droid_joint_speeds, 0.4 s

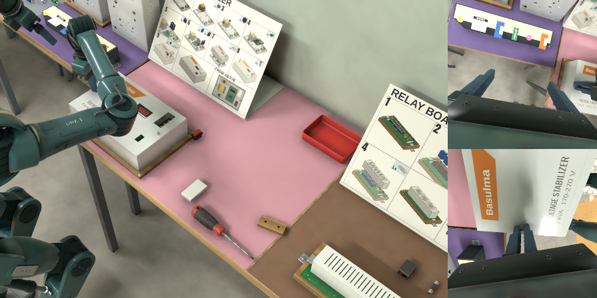R joints 72 10 -74 84 -109 101 142, 466 9 87, 1 -1 -100, -95 -30 0, 8. L joints 78 58 -68 126 -111 92 64, 447 219 183, 43 -1 -90, 0 -100 1, 110. Torso joints 319. Base. Camera -177 -1083 1214, 48 44 -76, 67 -74 0

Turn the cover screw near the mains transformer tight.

[0.00, -0.01, 0.00, -0.03, 0.01, 0.01, -0.01, 0.82, 0.00, 0.00, 0.00, 0.00, 0.00, 0.00, 0.00, 0.00, 0.000, 0.000, 0.000, 0.000]
